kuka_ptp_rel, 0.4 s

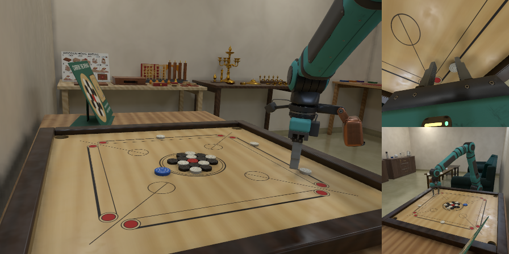R joints 26 15 103 1 62 107, 698 -303 34, 0 1 -100, 73 -68 -1, 45. Base. Camera 107 215 289, 91 -34 -23, -33 -94 5

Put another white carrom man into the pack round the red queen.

PTP_REL {A1 1.74, A2 0.52, A3 -0.38, A4 -0.02, A5 -0.15, A6 -1.73}
